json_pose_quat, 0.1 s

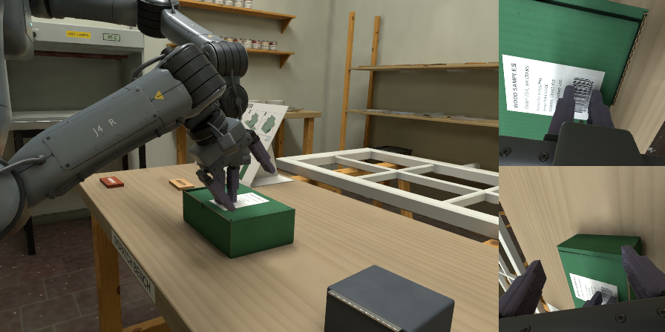R 426 -235 154, 59 6 -80, -80 -6 -59, 94. L 436 -110 94, 0 0 -100, -100 -8 0, 20. Camera 124 -830 339, 44 87 -22, 89 -45 2
{"right": {"position": [0.426, -0.235, 0.154], "rotation": [0.235, -0.697, 0.645, -0.207], "gripper": 0.094}, "left": {"position": [0.436, -0.110, 0.094], "rotation": [0.001, 0.735, -0.678, -0.002], "gripper": 0.020}}

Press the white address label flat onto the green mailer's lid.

{"right": {"position": [0.435, -0.231, 0.163], "rotation": [0.236, -0.706, 0.636, -0.204]}, "left": {"position": [0.437, -0.110, 0.093], "rotation": [0.002, 0.734, -0.679, -0.002]}}
